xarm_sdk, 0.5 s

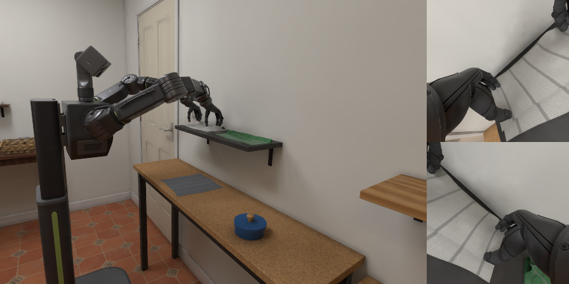R 623 -174 343, 0 0 -100, 100 -1 0, 55, tips 13 5 104, 17 70 105, 3 74 105, -11 71 102, -23 71 92. L 624 12 343, 0 0 -100, -100 1 0, 53, tips 12 -6 104, 18 -70 105, 3 -74 105, -11 -71 102, -24 -72 92. Base. Camera -126 -1242 519, 57 80 -20, 82 -57 3
right.set_servo_cartesian([623.2, -174.1, 343.0, 179.8, 0.0, 89.6])
right.set_gripper_position(576)
right.move_thumb(12.6, 5.2, 104.3)
right.move_index(17.4, 70.2, 105.1)
right.move_middle(3.5, 74.5, 105.0)
right.move_ring(-10.7, 70.8, 102.3)
right.move_little(-23.0, 71.0, 92.0)
left.set_servo_cartesian([623.8, 11.9, 343.2, -179.9, 0.2, -90.4])
left.set_gripper_position(563)
left.move_thumb(12.4, -5.9, 104.4)
left.move_index(17.5, -70.3, 105.0)
left.move_middle(3.5, -73.6, 105.4)
left.move_ring(-10.7, -70.7, 102.2)
left.move_little(-23.6, -72.3, 91.9)
base.move(0.0, 0.0, 0.0)

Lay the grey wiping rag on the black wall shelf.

right.set_servo_cartesian([536.6, -182.2, 361.6, 179.9, 0.1, 89.6])
right.set_gripper_position(531)
right.move_thumb(12.6, 7.3, 104.4)
right.move_index(17.3, 70.5, 105.1)
right.move_middle(3.5, 70.5, 105.0)
right.move_ring(-10.7, 71.1, 102.3)
right.move_little(-22.9, 72.4, 92.0)
left.set_servo_cartesian([536.4, 4.2, 362.2, -179.9, 0.1, -90.4])
left.set_gripper_position(528)
left.move_thumb(12.5, -8.3, 104.5)
left.move_index(17.5, -70.6, 105.0)
left.move_middle(3.5, -71.3, 105.4)
left.move_ring(-10.7, -71.0, 102.2)
left.move_little(-23.6, -72.5, 91.8)
